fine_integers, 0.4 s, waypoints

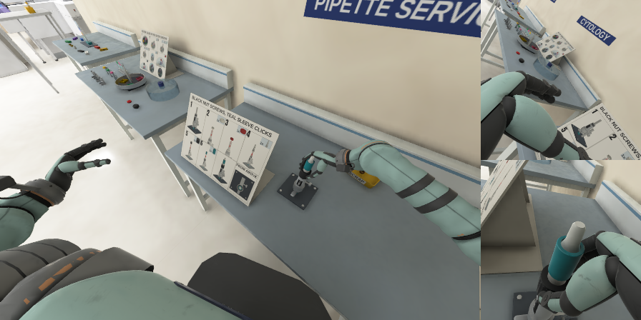R 490 -59 159, -28 38 -88, 81 58 -1, 28, tips 14 19 104, 18 60 105, 3 60 105. L 248 464 329, 86 -50 -9, -49 -87 9, 81, tips 13 10 103, 18 -89 104, 3 -89 105. Base. Camera 110 29 624, 59 24 -77, 34 -94 -3
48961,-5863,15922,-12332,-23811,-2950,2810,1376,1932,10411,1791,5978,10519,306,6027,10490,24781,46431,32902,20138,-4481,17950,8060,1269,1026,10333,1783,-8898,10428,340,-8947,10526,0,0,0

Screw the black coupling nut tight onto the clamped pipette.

48858,-5833,15842,-22376,-16521,-5771,1299,1462,3349,10043,1705,5010,10223,341,5396,10292,24843,46434,32885,20153,-4477,17949,8060,1267,1024,10334,1784,-8896,10429,339,-8945,10526,-3,3,-4
